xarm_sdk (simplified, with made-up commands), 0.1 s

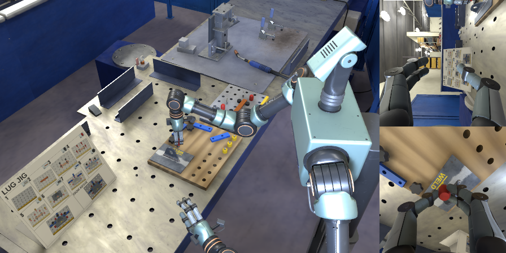R 594 -278 110, 1 -1 -100, -26 97 -1, 14, tips 0 -15 145, 12 15 146, -12 17 146. L 508 201 253, 65 -76 1, 4 2 -100, 55, tips 0 37 145, 12 -35 146, -12 -35 146. Base. Camera 380 913 1283, 10 -74 -67, -99 -10 -3
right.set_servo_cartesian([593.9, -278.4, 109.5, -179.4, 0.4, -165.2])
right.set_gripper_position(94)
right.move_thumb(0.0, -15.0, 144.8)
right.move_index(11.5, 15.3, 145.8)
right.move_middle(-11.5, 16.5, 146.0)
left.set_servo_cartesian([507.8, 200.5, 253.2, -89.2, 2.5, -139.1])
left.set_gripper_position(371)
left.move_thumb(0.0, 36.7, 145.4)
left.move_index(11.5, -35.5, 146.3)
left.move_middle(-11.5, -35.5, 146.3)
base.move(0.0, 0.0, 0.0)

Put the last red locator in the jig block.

right.set_servo_cartesian([588.8, -279.0, 112.2, -179.3, 0.6, -165.2])
right.set_gripper_position(0)
right.move_thumb(0.0, 0.0, 137.8)
right.move_index(11.5, 3.3, 140.9)
right.move_middle(-11.5, 2.6, 141.1)
left.set_servo_cartesian([501.9, 199.4, 255.2, -89.1, 2.8, -139.1])
left.set_gripper_position(374)
left.move_index(11.5, -35.8, 146.3)
left.move_middle(-11.5, -35.8, 146.3)
base.move(11.4, 0.6, -0.4)
